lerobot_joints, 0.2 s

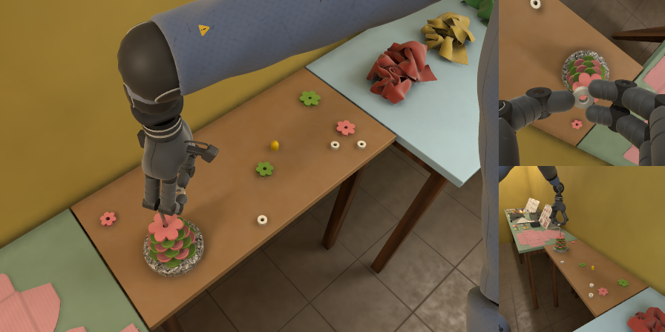R joints -6 129 3 116 -66 35 48, 566 -571 241, 0 4 -100, 19 98 4, 12, tips 0 -19 158, 15 16 161, -15 15 160. Torso joints 545. Base. Camera 378 -192 893, 8 -57 -82, -99 -13 0
{"j1.pos": -5.5, "j2.pos": 129.4, "j3.pos": 3.4, "j4.pos": 115.9, "j5.pos": -65.8, "j6.pos": 34.5, "j7.pos": 47.8, "grip.pos": 8, "thumb_x.pos": 0.0, "thumb_y.pos": -19.0, "thumb_z.pos": 158.1, "index_x.pos": 15.2, "index_y.pos": 15.9, "index_z.pos": 160.6, "middle_x.pos": -15.2, "middle_y.pos": 15.1, "middle_z.pos": 160.0, "t1.pos": 545.5, "forward.pos": 0.0, "left.pos": 0.0, "turn_left.pos": 0.0}

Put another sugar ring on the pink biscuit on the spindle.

{"j1.pos": -9.1, "j2.pos": 132.1, "j3.pos": 6.9, "j4.pos": 112.1, "j5.pos": -65.4, "j6.pos": 37.5, "j7.pos": 47.9, "grip.pos": 0, "thumb_x.pos": 0.0, "thumb_y.pos": -13.2, "thumb_z.pos": 155.3, "index_x.pos": 15.2, "index_y.pos": 8.9, "index_z.pos": 157.2, "middle_x.pos": -15.2, "middle_y.pos": 9.1, "middle_z.pos": 157.0, "t1.pos": 545.4, "forward.pos": 0.0, "left.pos": 0.0, "turn_left.pos": 0.0}
